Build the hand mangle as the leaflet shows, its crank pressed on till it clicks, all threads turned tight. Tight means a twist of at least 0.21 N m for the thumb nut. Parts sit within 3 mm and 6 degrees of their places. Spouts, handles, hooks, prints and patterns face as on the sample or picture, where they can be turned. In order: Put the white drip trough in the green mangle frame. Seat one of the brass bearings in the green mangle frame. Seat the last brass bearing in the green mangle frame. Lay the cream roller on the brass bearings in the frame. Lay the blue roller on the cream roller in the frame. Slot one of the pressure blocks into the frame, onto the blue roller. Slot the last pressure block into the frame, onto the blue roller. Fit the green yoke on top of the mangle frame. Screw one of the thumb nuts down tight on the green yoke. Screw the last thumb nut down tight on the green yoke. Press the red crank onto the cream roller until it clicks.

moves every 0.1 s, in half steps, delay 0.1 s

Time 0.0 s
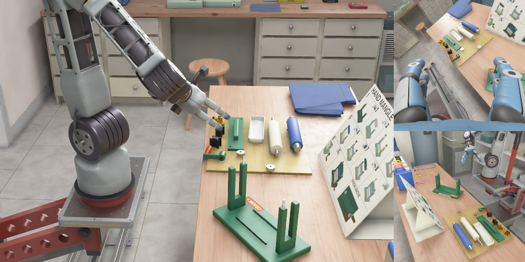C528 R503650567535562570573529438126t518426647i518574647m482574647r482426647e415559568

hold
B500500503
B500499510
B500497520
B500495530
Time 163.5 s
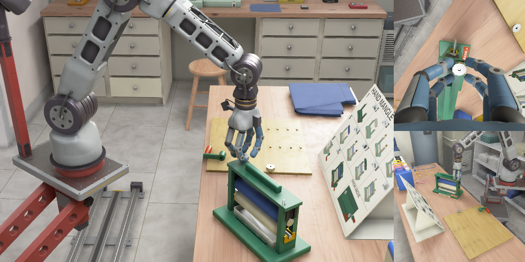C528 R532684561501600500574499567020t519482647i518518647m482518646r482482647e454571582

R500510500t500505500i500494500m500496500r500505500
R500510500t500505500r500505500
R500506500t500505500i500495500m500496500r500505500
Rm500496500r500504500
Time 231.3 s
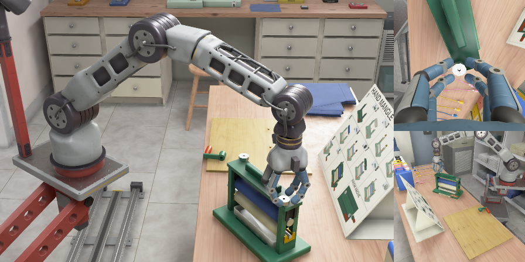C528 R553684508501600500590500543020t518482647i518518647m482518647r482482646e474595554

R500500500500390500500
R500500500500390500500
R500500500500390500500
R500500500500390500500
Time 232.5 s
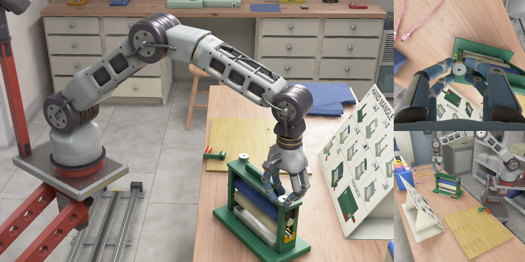C528 R553684508500600500426500568020t518482647i518518647m482518647r482482646e474596554

hold
R500504500t500503500i500498500m500498500r500501500
R500508500t500506500i500494500m500495500r500504500
R500510500m500495500
Rt500505500i500494500m500494500r500504501
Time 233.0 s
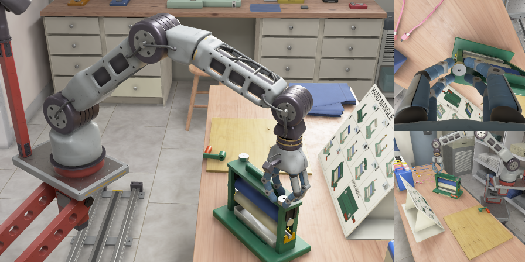C528 R553685508500600500426500568013t518486647i518515647m482515647r482484646e474596554

Rr500505500
R500502500500508500500t500507497i500491496m500491496r500508497
R500502500500546500500t500509495i500488494m500488494r500511494
R500500500500588500500t500505497i500494497m500494497r500504497
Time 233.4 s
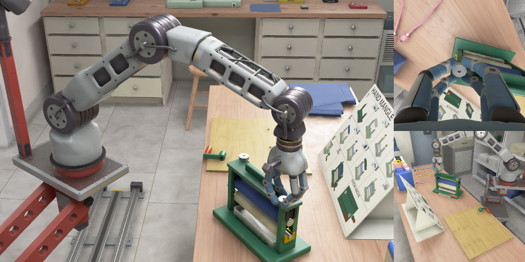C528 R553686508500600500437500578002t519491646i518509645m482510646r482491645e474596554

R500498500500606500500t500504498i500495498m500495498
R500498500500610500500t500505498i500492497m500492497r500506498
R500498500500610500500t500510496i500485493m500485493r500513494
R500498500500610500500t500513493i500482490m500482490r500517491
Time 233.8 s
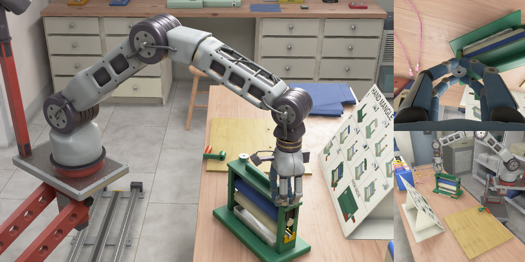C528 R553686508501600500513500599000t519493645i518506645m482506644r482492644e474596554

R500498500500610500500t499511495i500483492m500484492r500516493
R499498499500612500500t499508497i500487494m500488495r500512495
R499496499500612500500t499503499i500491496m500491497r500509497
R499498499500610500500t499501500i500494498m500494498r500506498
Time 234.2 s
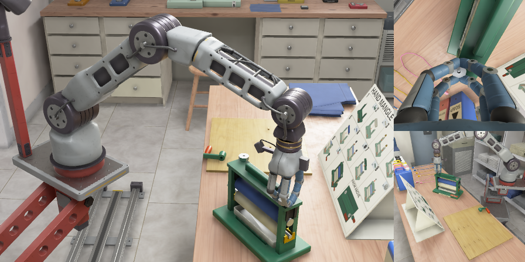C528 R553686508501600500582499557000t519496644i518505645m482506645r482493644e474596554

R500498500500610500500t499499500i500497499m500496499r500504499
R500498500500610500500t499498500i500498499m500497499r500502499
R497500500500610500500t499498501i500500499m500499500r500501500
R497500500500610500500t499498501i500501500m500499500r500499500
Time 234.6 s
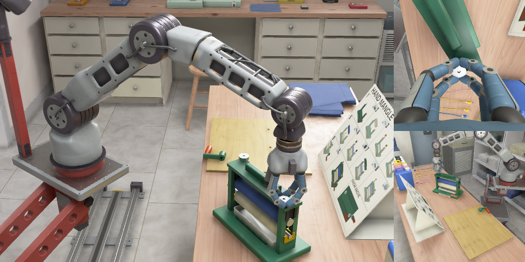C528 R553686508501600499598499479000t519494645i518506645m482507645r482492645e474596554

R499500501501612501500t499498501i500501500m500501500
R500500500501612501500t499497501i500501500
R500500500500610500500r500498501
R499500501500610500500i500501501
